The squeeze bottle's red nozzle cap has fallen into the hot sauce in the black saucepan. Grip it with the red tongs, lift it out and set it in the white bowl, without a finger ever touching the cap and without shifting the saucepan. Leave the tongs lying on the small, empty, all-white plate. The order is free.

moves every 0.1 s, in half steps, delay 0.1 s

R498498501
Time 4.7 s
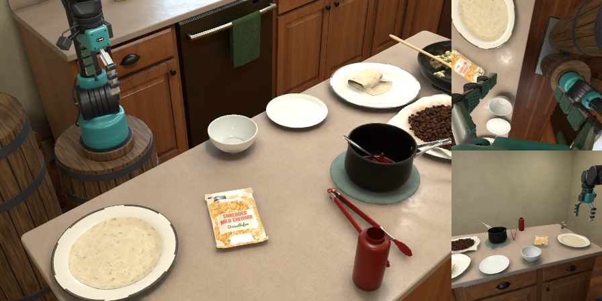C539 R414668532500600500438500579116

R504500499500502500500
R517504496502506499497
R536512489500512497500
R556520482502518496493
R577528477504526495500
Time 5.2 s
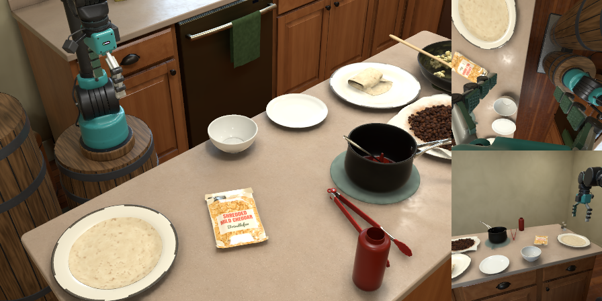C539 R422671529501600501445500584116

R590532471503530493490
R598534469503532493500
R600534468501532492496
R600534468501534492500
R598534469501534492496
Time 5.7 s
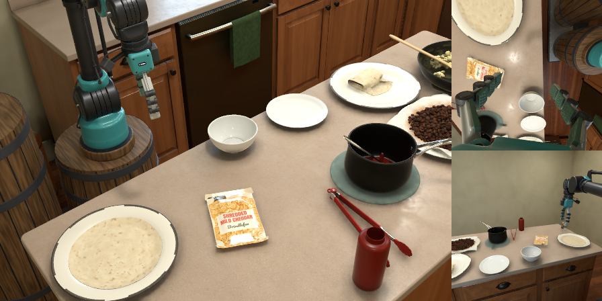C539 R446680522506600502470500595103

R600534471501532492500
R598534469500532490497
R600534468500534490500
R600532468499534491496
R600532468499534491500
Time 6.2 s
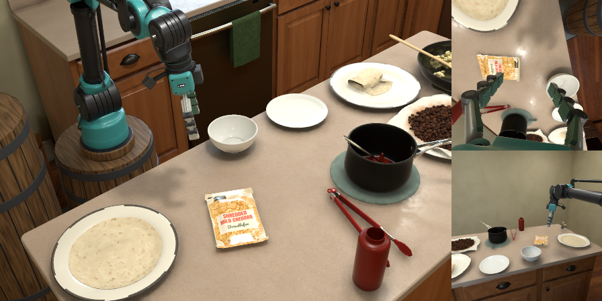C539 R474690513513599500501500600095

R600532468499534491496
R600532468499534491500
R599532466496534491497
R599530466496534491500
R600530468496532491496
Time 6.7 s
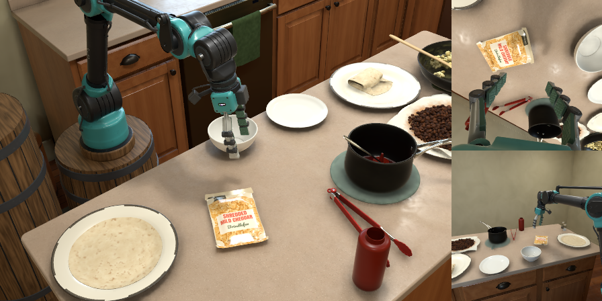C539 R502699505518598493533500595087

R600532468497532492500
R599532466497534492497
R600530465494534492500
R599530466494534492496
R600532468494534492500
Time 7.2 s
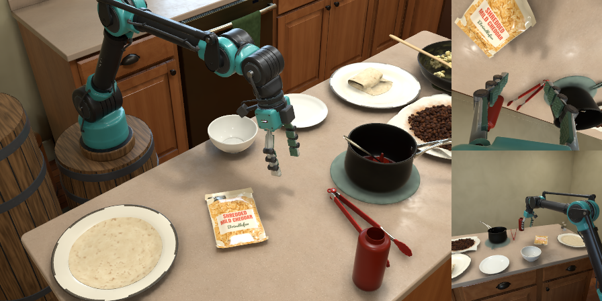C539 R530709496520597484560500580079

R599532466493534493496
R597532468494534495500
R597534468494534495500
R590536471494530495500
R579534476494526495500
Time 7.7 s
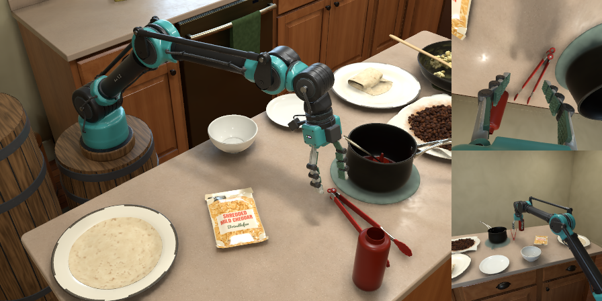C539 R557719487518595474582500557073

R555528481494520495500
R533520488495512496497
R515508494
hold
hold
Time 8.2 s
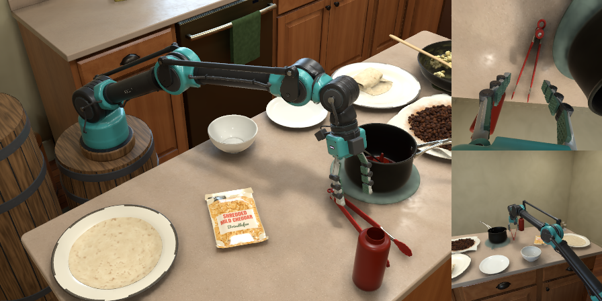C539 R568725483516593468589500546070

hold
R497498500500502500500
hold
hold
hold
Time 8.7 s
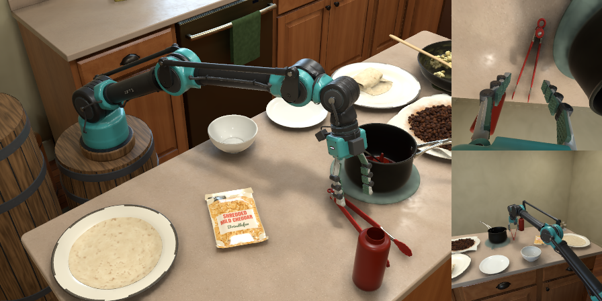C539 R568725483516593468589500545070

hold
R497494502
R494492502
hold
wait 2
R500504500
